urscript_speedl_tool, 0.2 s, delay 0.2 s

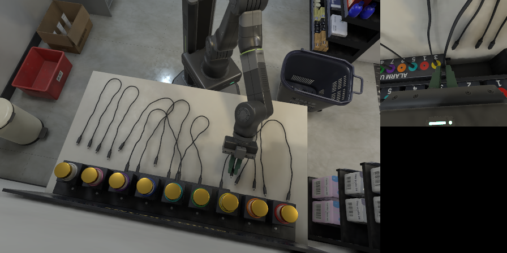R 162 797 128, -15 71 -69, 98 0 -22, 10. Base. Camera 882, 1 94 35, 100 -1 0

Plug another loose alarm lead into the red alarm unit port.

speedl(in_tool([0.007, -0.098, 0.081, -0.06, 0.00, -0.04]), a=5)
rq_move(255)
set_base([0.000, 0.000, 0.00])
